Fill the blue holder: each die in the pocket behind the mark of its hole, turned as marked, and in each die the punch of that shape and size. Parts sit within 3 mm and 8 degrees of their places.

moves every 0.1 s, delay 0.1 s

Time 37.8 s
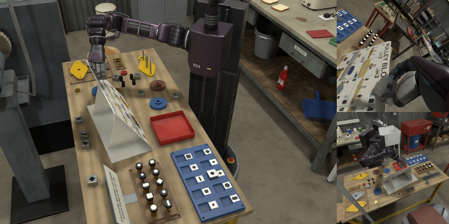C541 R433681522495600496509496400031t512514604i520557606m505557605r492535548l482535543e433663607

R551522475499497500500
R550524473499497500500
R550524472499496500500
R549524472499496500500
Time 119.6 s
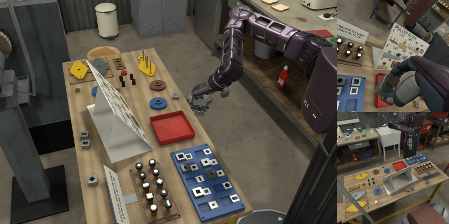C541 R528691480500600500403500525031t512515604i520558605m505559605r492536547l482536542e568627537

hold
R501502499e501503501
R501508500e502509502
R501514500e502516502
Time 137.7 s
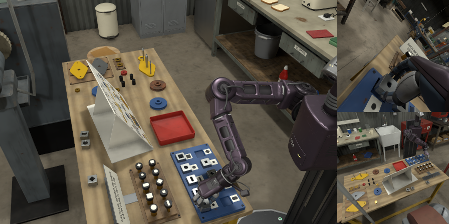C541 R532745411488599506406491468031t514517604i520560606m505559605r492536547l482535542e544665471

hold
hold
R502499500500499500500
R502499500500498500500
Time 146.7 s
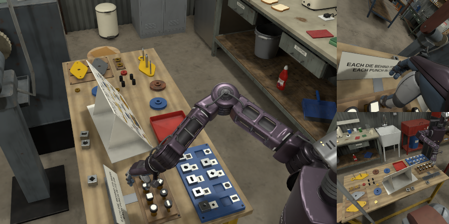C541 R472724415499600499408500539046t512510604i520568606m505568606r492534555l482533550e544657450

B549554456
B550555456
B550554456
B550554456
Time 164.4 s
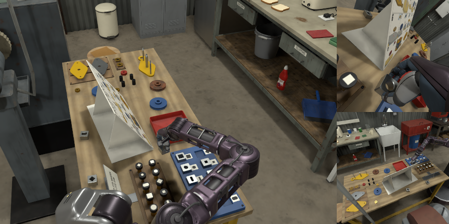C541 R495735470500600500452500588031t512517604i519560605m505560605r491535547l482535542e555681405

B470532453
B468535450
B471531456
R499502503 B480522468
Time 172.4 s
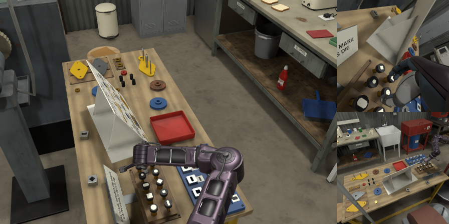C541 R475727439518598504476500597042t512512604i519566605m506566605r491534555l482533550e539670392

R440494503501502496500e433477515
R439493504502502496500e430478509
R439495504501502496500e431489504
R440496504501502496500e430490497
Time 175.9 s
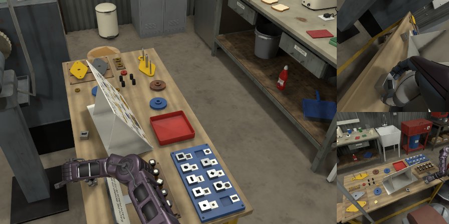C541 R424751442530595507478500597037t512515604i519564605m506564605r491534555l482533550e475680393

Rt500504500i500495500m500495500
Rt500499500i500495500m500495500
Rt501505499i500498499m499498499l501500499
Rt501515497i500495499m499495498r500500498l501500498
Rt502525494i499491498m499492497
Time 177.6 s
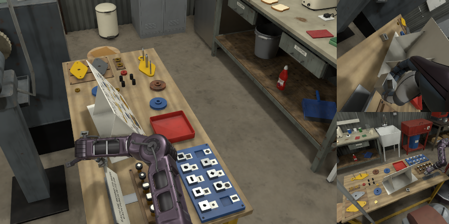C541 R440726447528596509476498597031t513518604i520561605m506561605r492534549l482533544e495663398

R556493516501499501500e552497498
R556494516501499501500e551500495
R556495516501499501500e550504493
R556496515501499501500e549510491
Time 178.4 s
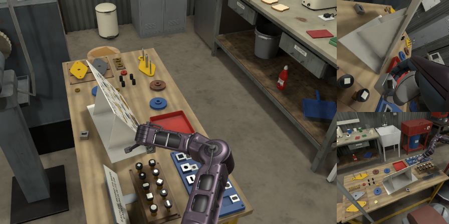C541 R481723460524596512472495596031t513518604i520561605m506561605r492534548l482534544e534666394

R557503516e529509486
R556504516501499501500e525509486
R556504516501499501500e521508487
R555505515501499501500
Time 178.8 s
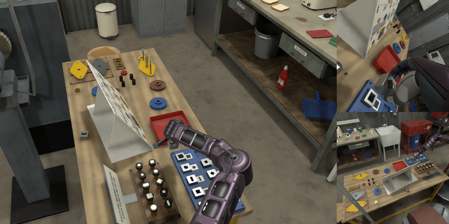C541 R507724468522597513471494595031t513518604i520561605m506561605r492534548l482534544e545670388

R553507514501499501500
R545514512501499501500
R534523509501499501500
R521530506
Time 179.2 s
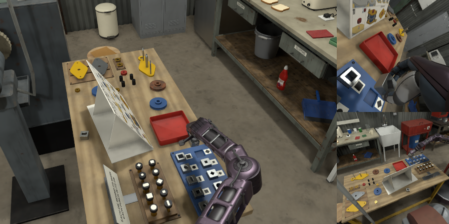C541 R527728475519597514469492595031t513518604i520561605m506561605r492534548l482534544e551673385

R510532503
R503528500501500500500
R500520498
R500511498
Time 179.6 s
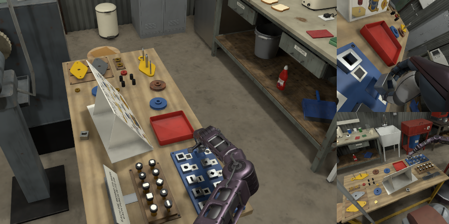C541 R533741477519597515469492595031t513518604i520561605m506561605r492534548l482534544e548678387

hold
hold
R498498498
hold
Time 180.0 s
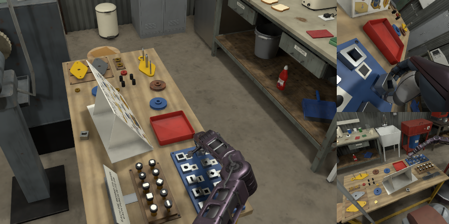C541 R533744477519597515469491595031t513518604i520561605m506561605r492534548l482534544e548679387

hold
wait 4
R498498498
hold
hold
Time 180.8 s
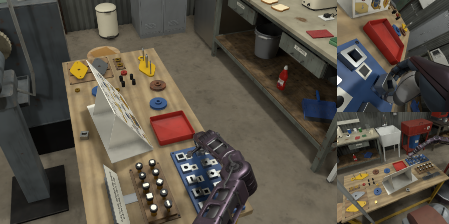C541 R533744477519597515469491595031t513518604i520561605m506561605r492534548l482534544e548679387

hold
R500499498500499501500
R500500499
R500501499
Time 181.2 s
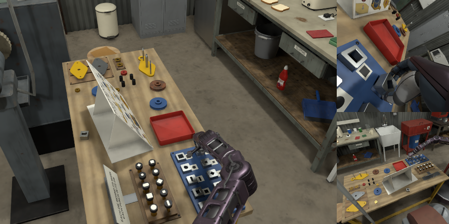C541 R533744476518597515468491594031t513518604i520561605m506561605r492534548l482534544e548679387

R499501500501499500500
R500501500
R500502499
R500502498
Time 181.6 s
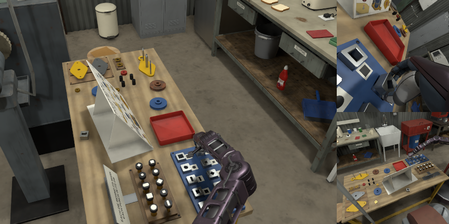C541 R533745477518597516468490594031t513518604i520561605m506561605r492534548l482534544e547680387

R500501497
R501501497499500498500
R499502498496500493500
R496503500495500489500
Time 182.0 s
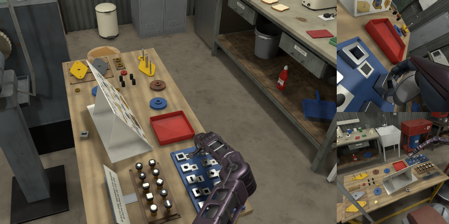C541 R533746477518597516467490594031t513518604i520561605m506561605r492534548l482534544e547680388

R496503500496500491500
R497503499
R499502499
R499502499
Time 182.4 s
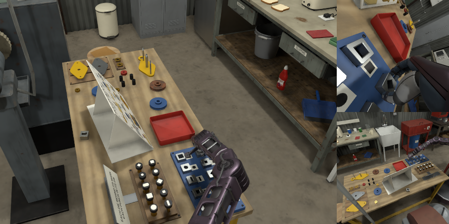C541 R533748477529595511467499594031t513518604i520561605m506561605r492534548l482534544e543680390

hold
R499500498
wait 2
Rt501512498i499493499m500494499r500501500
Rt501500500i500499500m500499500r500500499
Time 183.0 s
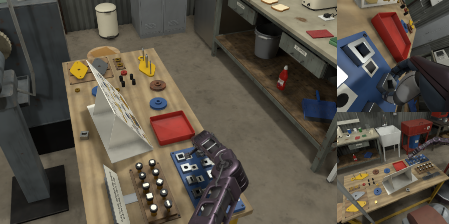C541 R533748477528595511467499594031t512518604i520561605m506561605r492534548l482534544e542681390

Rt500498500i500502500m500502500r500499500
Rt500496500i500504500m500504500r500499500
Rt500496500i500505500m500505500
Rt500497500m500503500
Ri500504500m500501500
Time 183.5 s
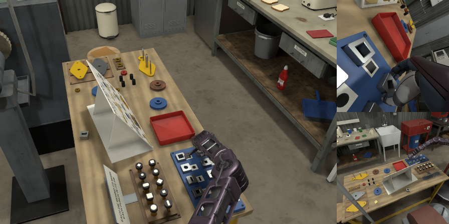C541 R533748477528595511467499594039t512513605i520564605m506566605r492534548l482534544e542681390

hold
R499500499
Ri501502500
R499495499i501502500
R498487498
R494476494i500499500r500500501l500500501
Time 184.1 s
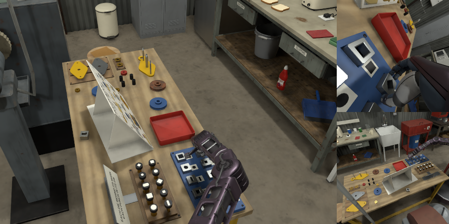C541 R533748477528595511467499594042t512512605i520568605m506566605r492534548l482534544e542680390

R488468487r500500503l500499503
R480468478r500501505
R471473470r500500505l501499505
R465480464
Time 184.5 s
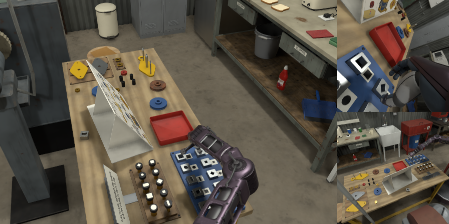C541 R529738473529595511467499594042t512512605i520567605m506566605r492534550l482533546e548676387

R461485461r500499502l500501502
R460487459r500500502l500500501
R460487459l500500501
R460488459e500494499
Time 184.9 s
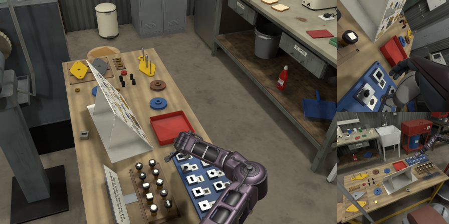C541 R513730456529595512467499594042t512512605i520566605m506566605r492533555l482533549e554675382

R461488460
R463489464
R469491469
R475493475
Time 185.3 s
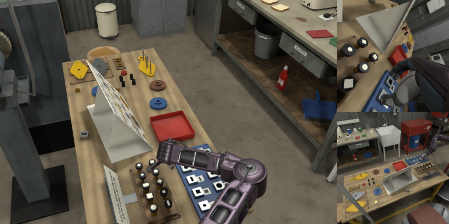C541 R498726442529595512467498594042t512512605i520566605m506566605r492534555l482533550e554673383

R481495481
R488497487
R493498493
hold
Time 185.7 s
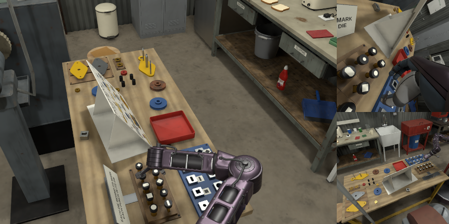C541 R492724436529595511467499594042t512512605i520566605m506566605r492534555l482533550e551671385

hold
R500500499
B500500501
B501498507
B504496519
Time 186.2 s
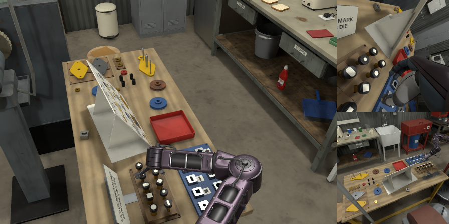C541 R492724435529595511467499594042t512512605i520566605m506566605r492534555l482533550e550671385

B506493533
B508491546
B511488556
B513486565
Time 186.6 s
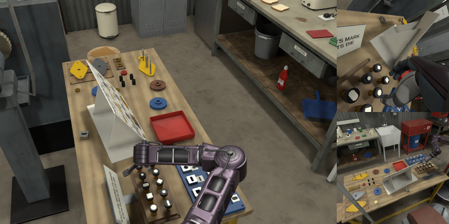C541 R476724439527595514456499590042t512512605i520566605m506566605r492534555l482533550e542671394

B513485571
B514485575
B514485575
B514485573
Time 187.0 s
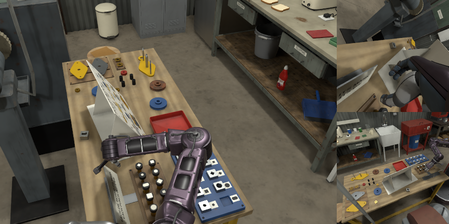C541 R445724443524595519438499578042t512512605i520566605m506566605r492534555l482533550e520671413

B513486568
B512488560
B510489552
B507492540
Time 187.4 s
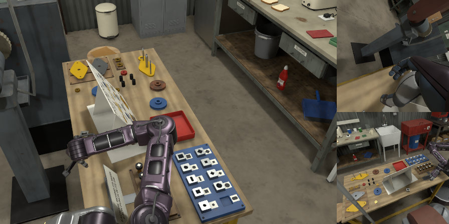C541 R416724441520595524424500565042t512512605i520566605m506566605r492534555l482533550e494671426

B505494528
B502497513
hold
R501499499
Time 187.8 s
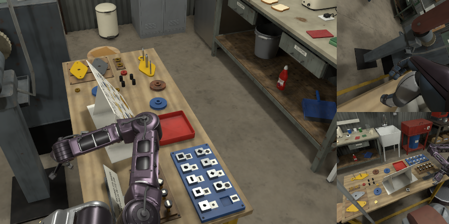C541 R406724438518595525420500559042t512512605i520566605m506566605r492534555l482533550e482671430

hold
hold
R500502510500502502500
R500504522500504504500
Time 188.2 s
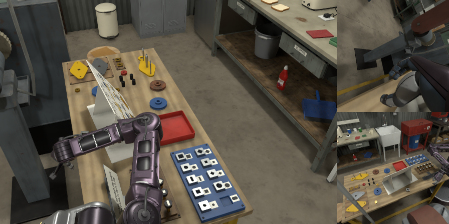C541 R406724438518595525420499560042t512512605i520566605m506566605r492534555l482533550e483671430

R500507535500507506500
R500509544501510509500
R500510551501512511500
R500510554502514513500
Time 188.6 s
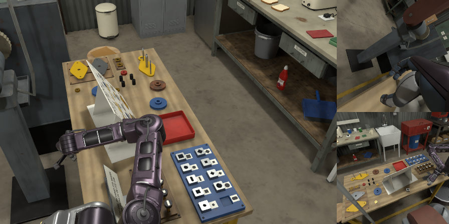C541 R406727453511597523427492568042t512512605i520566605m506566605r492534555l482533550e485673430

R500510555503515513500
R500511555504515513500
R500511555505515513500e484504500
R499511554506514513500e481503500
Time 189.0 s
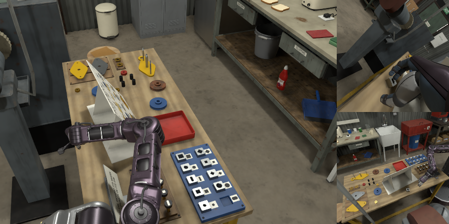C541 R405732475500597525444479580042t512512605i520566605m506566605r492534555l482533550e483676430

R499511551506513512500
R499513546505512510500
R500516537505510508500
R499518526504507506500
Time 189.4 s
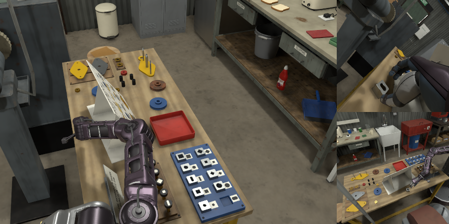C541 R404737495491594532463467587042t512512605i520566605m506566605r492534555l482533550e474678430

R500517514503504504500
R500513506
R500507501501501501500
hold
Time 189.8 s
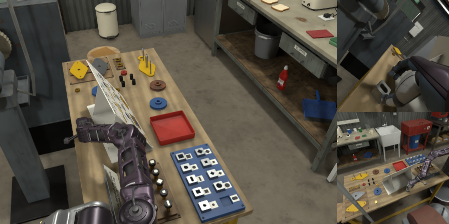C541 R404743501488593535469463588042t512512605i520566605m506566605r492534555l482533550e467684429

hold
hold
R500499498t509486500i497509500m498509501
Rt508488501i497505500m498510501
Rt508489501i497505501m498510501
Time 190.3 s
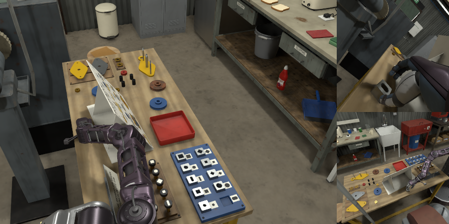C541 R404744501488593535469463588051t516506605i519570605m505570606r492534555l482533550e467684428

Rt508490499i499502501m499510500
Rt508489497m500510499
Rt509490497i500504500m500510499
Rt509493497i500504500m500509499
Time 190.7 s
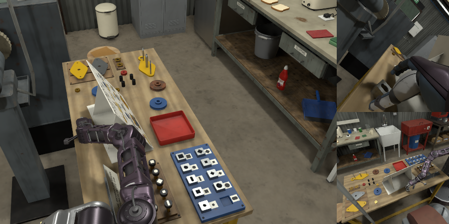C541 R404744501488593535469463588073t526493604i517574606m504583606r492534555l482533550e467684428

Rt509497498i500504500
Rt510499498i500503500
Rt511500497i500504500
Rt511500497
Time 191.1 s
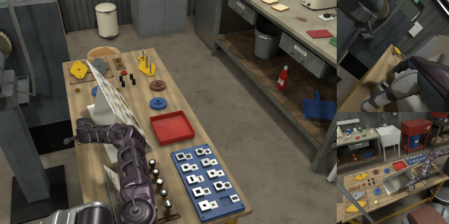C541 R404744501488593535469463588081t537488601i517579606m504590605r492534555l482533550e467684428

Rt510500497i500504500
Rt508500497i500505499
R500503499t509501496i500506498
R500510500t509501496i500505498
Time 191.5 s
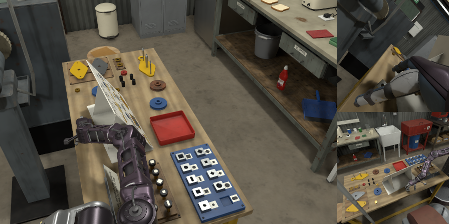C541 R404744501488593535469463588081t549488597i517585606m504590605r492534555l482533550e467684428

R500518501t507501497
R500523502
R500523501t505501498
R501518499t507501497
